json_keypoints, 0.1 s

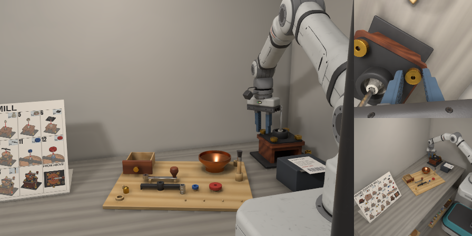R 725 -153 108, -2 -3 -100, 86 51 -4, 30. Base. Camera -391 449 488, 94 -23 -26, -25 -97 -3
{"arm": {"points": [727.5, -149.4, 228.3, 703.3, -165.8, 109.3, 746.1, -140.6, 107.5]}, "base": [0.0, 0.0, 0.000]}

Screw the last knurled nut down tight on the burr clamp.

{"arm": {"points": [728.0, -149.4, 228.5, 710.2, -162.0, 109.3, 740.0, -144.4, 108.0]}, "base": [-0.1, 0.0, 0.000]}
